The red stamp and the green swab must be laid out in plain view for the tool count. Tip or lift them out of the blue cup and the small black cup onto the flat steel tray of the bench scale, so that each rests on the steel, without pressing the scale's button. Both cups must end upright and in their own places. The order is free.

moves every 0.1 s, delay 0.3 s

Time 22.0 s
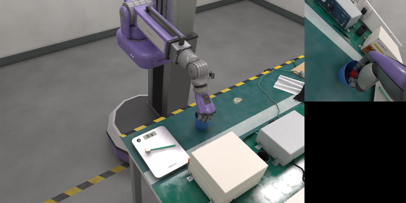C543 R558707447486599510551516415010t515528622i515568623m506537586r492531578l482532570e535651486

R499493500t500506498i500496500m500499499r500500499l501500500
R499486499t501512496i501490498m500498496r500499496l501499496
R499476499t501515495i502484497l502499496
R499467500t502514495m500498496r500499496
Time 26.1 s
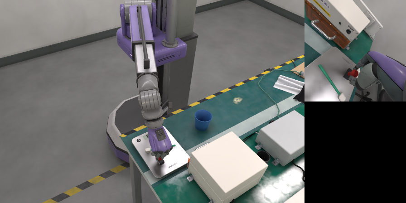C543 R510704398486599510551515415001t515532622i516564622m507532570r492529564l483531556e497648440

hold
hold
Rt501507498i501493499r500500499
Rt499500500i500501500r501500500
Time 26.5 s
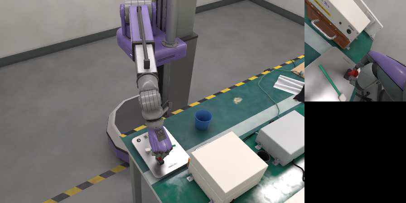C543 R510704398486599510551515415001t516532622i516564622m507532570r492529564l483531556e497649440

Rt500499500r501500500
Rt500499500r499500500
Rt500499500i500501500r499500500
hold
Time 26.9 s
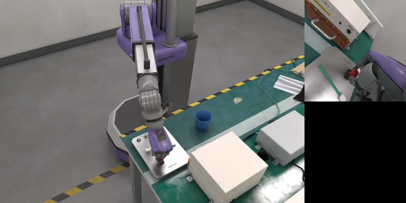C543 R510704397486599510551516415002t515532622i516565623m507532570r492529564l483531556e497649439

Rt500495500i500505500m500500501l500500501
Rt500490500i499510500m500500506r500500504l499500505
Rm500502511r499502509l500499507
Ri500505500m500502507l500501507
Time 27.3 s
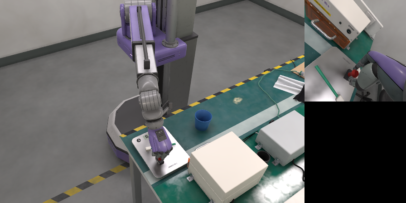C543 R510704397486599510551516415005t515530622i516566623m507532570r492529565l483531556e497649440

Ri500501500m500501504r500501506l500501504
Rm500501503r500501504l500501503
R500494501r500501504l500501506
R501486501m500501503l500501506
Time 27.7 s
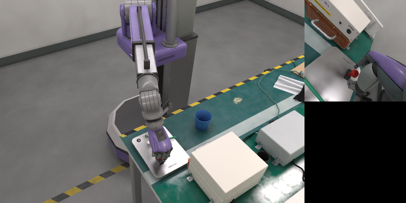C543 R510704397486599510551515415019t515521622i515576623m507533579r491530572l483530563e497649440

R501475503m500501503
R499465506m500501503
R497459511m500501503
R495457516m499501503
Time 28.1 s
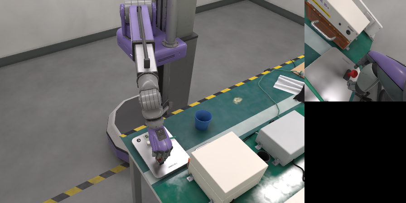C543 R510702397486599510551515415020t515520622i515576623m507534582r491531577l482532569e497647440

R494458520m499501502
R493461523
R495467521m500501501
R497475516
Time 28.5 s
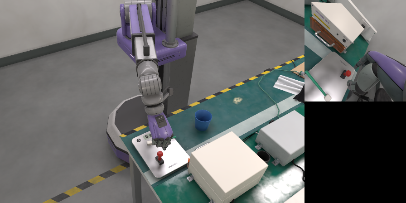C543 R510687401486599509551515415021t515520622i515576623m507535585r491531578l482532570e496635443

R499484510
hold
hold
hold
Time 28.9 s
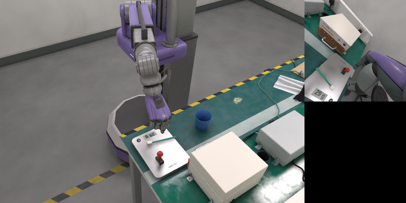C543 R508674409486599509551515415021t515520622i515576623m506536587r491531578l482532570e495624451

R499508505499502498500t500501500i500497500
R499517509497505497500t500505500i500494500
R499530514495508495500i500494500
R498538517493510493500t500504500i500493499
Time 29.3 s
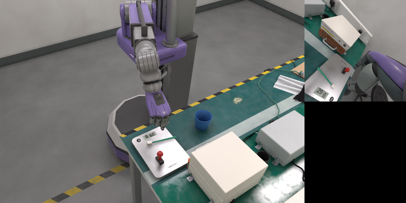C543 R508673410486599510551515415022t515520622i515576623m506536587r491531578l482532570e495622452

R497545520493511493500t500504500
R496546520493511493500t500504500i500497500
R497545516494509495500t500504500
R498542511496506496500t500503499m500500499
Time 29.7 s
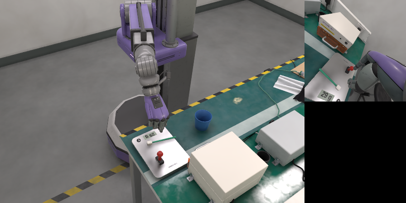C543 R508683414493600505543507410014t515524622i515569623m506536587r491531578l482532570e493633460

R500538506498503498500t500501500i500501500m500500499
R500533503i499500500m500499500
R500524501i499500500m500500501
R500516500i500499500
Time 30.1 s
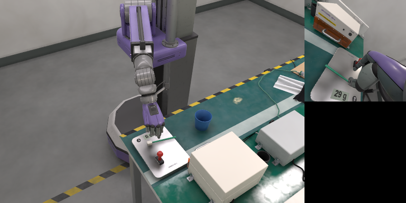C543 R507702420501600497532497405008t515528622i515566623m506536587r491531578l482532570e492650472

R500508500i500499500
Ri500501500
Ri500501500
hold
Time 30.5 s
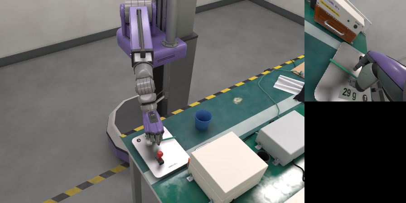C543 R507712420501600497531496405008t515528622i515566623m506536587r491531578l482532570e492659472

Rt500501500
R499499501t500503500i501497500
Rt500505500i500498500
Ri500497500
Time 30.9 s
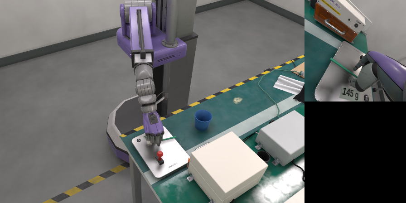C543 R507713420501600497531496405008t515528622i515567623m506536587r491531578l482532570e492660472

R500499501t500504500i500497499
Rt500504500i501495499
Ri500498500
Rt500504500i500503501
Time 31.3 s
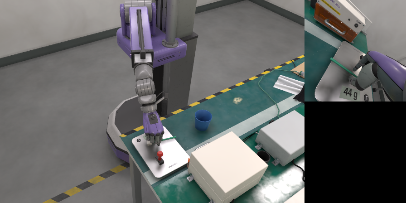C543 R507713421501600497531496405003t515532622i516564623m506536587r491531578l482532570e492660472

Rt499504500i499503501
Ri500499500
Rt500504500i501496499
R498497499t500504500i501495499
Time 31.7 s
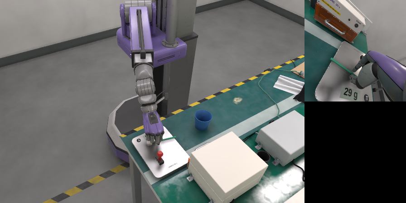C543 R508713421501600497531496405000t516536622i516562622m506536587r491531578l482532570e492660472

R495493496t500504500m500500499
R492493492t500504500i499504501
R490497488
R490502488t500504499i499503501
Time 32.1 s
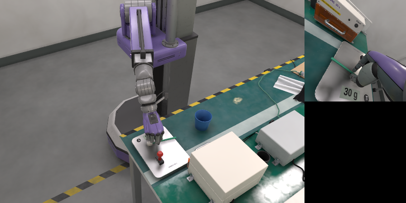C543 R507713420501600497531496405000t515540622i516560622m506537588r491531578l482532570e492659472

R492505491i500498500
R495505495i501496499
Ri501495499
hold
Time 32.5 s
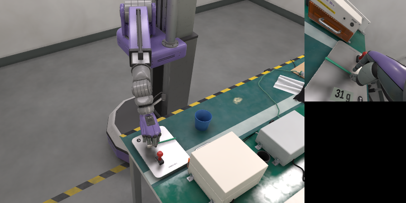C543 R504712416501600497531497405000t515541623i516563622m506538587r491531578l482532570e489659468

Rt499503498i499506501
Rt500506498i499504501m500498497r500499497l500500499
Ri500502500m500498496r500499496l501499497
R497499498t500507498i500498499m500498496l501499496
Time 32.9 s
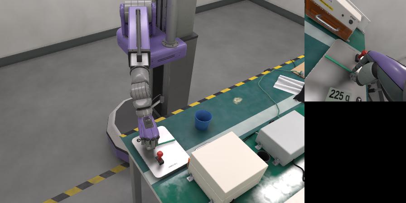C543 R503713415501600497531497405000t516541623i516559622m506538587r491531578l482532570e488660467

R494498496m500498496r500499496
R492498496i500498500m501498496r500499496l501500498
R492498497m501498496r500499496l501500498
hold
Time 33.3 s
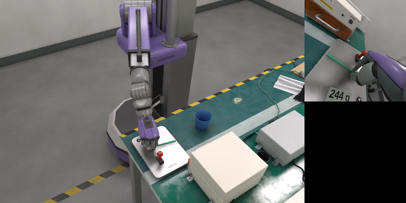C543 R503713415501600497531497405000t516543622i516563622m506537586r491531575l483531567e488660466

R498499500m500498496r500500497
R499499501i501497499
Rt499506498
hold
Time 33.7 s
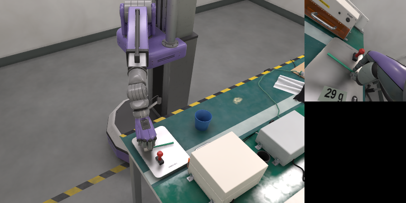C543 R500713413501600497531496405000t517544622i516562622m506537584r492530572l483531564e486659465

Rt500503499i500499500m500499499r500500499
R500500500t500499500i499500500m500500501r500500501
Rr500500501
Rt500499500i500501500r500500499
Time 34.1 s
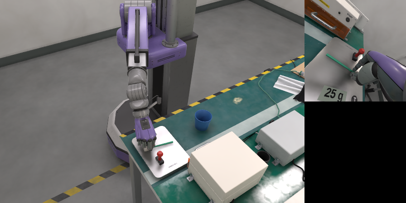C543 R500713413501600497531496405000t516544622i516562622m506537583r492530571l483531563e486659465

Rt500499500r500500499
Rt500499500i500502501
Rt499491500i499506501m500500501r500501502l500500502
Rt498486500i499509501r499501503l499501504
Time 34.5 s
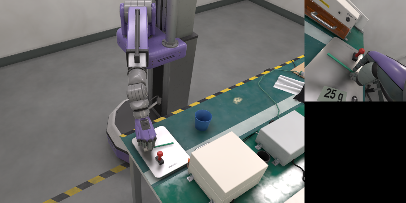C543 R500713413501600497531496405000t517542622i516562622m506537584r492530572l483531563e486660465

Rt499484500i500511500m500499502l499501504
Rt499485500i500512500r499501503l499501504
Rt500490500
Ri500504500r500500502
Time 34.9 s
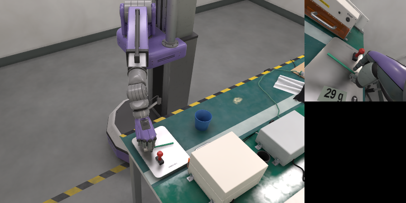C543 R500713413501600497531496405003t516535622i515568623m506537585r492530574l483531565e486660465

Ri499500500l501501502
Ri500498500
R499494502t500499500i500497500
R499486503i500497500l500500501
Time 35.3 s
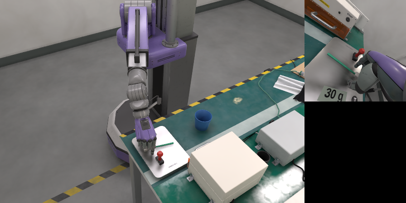C543 R500713413501600497531496405022t515521622i515580623m506536586r491531577l482532569e486660465

R499474505
R500464507l500500501
R500457510
R498452514
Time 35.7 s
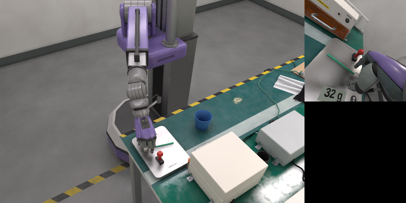C543 R500711413501600497531496405022t515520622i515577623m506536586r491531578l482532570e486658465

R497451516
R497454516
R498462513
R499472510
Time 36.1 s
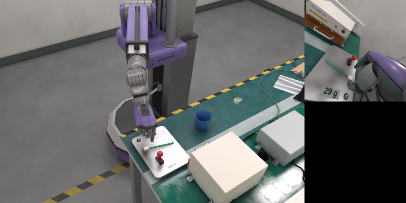C543 R500695417501600497531496405022t515519622i515576623m506536586r491531578l482532570e486645469

R500483507
hold
hold
hold
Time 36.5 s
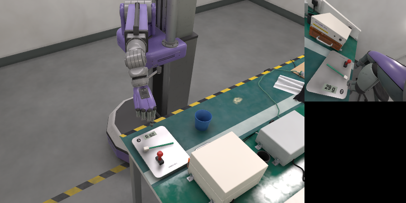C543 R499680422501600496531496405022t515519622i515576623m506536586r491531578l482532570e485633474

hold
hold
hold
hold
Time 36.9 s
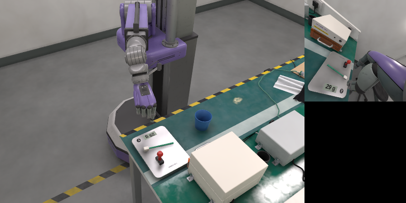C543 R499678423501600497531496405022t515519622i515576623m506536586r491531578l482532570e485631475

hold
hold
hold
hold
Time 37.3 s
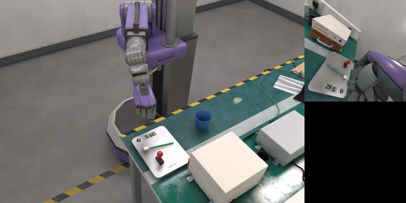C543 R499678423501600497531496405022t515519622i515576623m506536586r491531578l482532570e485631475

hold
hold
hold
hold
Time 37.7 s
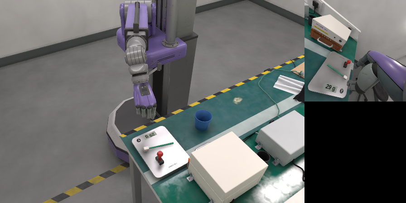C543 R499678423501600497531496405022t515519622i515576623m506536586r491531578l482532570e485631475

done
